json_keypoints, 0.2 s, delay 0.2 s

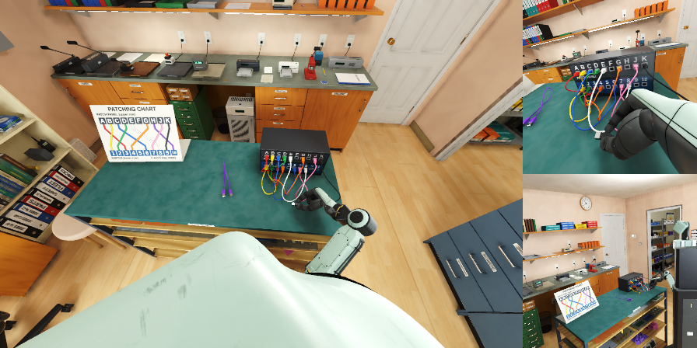R 407 295 918, -54 46 -71, 67 74 -3, 1, tips 19 41 149, 22 70 150, 8 53 78, -14 51 70. Base. Head 59 52. Camera 69 64 1606, 32 53 -79, 86 -51 0
{"arm": {"points": [471.5, 240.3, 1003.1, 399.7, 287.3, 918.5, 414.1, 303.2, 917.9], "thumb": [19.3, 41.0, 148.7], "index": [21.5, 69.7, 150.1], "middle": [8.2, 53.4, 78.4], "ring": [-13.7, 50.8, 69.8]}, "base": [0.0, 0.0, 0.000], "head": [1.030, 0.907]}

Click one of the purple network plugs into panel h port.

{"arm": {"points": [470.1, 226.7, 1011.3, 408.8, 287.2, 927.2, 425.0, 299.4, 926.5], "thumb": [20.3, 47.4, 147.2], "index": [22.4, 63.8, 148.3], "middle": [8.2, 53.4, 78.5], "ring": [-13.7, 50.4, 69.3]}}
